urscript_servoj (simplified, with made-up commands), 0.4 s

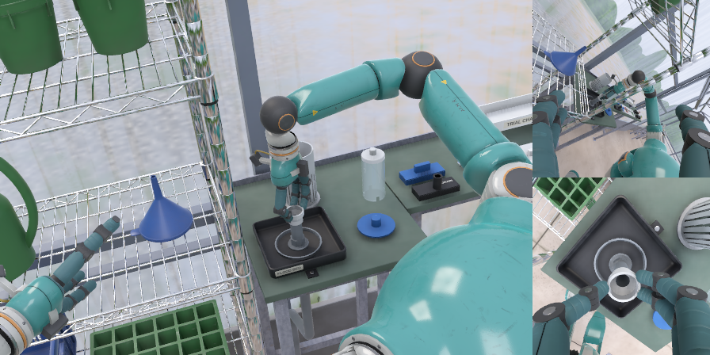R joints 132 58 -86 101 -72 90 -37, 496 -103 104, 2 -5 -100, 30 -95 5, 30, tips 0 -22 144, 12 25 146, -12 25 147. L joints 46 68 44 97 -48 88 -64, 432 348 331, 33 -94 -10, -52 -27 81, 126, tips 0 75 145, 12 -74 147, -12 -74 147. Torso joints 379. Base. Camera -234 573 858, 64 -54 -55, -70 -70 -12
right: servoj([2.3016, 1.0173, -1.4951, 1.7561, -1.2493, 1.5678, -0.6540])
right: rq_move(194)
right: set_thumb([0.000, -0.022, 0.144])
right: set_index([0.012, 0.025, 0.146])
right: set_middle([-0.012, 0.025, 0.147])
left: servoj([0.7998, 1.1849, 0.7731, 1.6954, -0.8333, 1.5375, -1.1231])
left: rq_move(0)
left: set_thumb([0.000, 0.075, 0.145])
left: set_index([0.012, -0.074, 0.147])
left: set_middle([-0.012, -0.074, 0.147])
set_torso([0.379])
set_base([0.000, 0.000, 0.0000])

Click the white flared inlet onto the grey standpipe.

right: servoj([2.3132, 1.0296, -1.4892, 1.7650, -1.2478, 1.5734, -0.6349])
right: rq_move(161)
right: set_thumb([0.000, -0.034, 0.145])
right: set_index([0.012, 0.036, 0.147])
right: set_middle([-0.012, 0.036, 0.147])
left: servoj([0.7985, 1.1838, 0.7736, 1.6967, -0.8337, 1.5375, -1.1231])
set_base([0.000, 0.000, -0.0004])
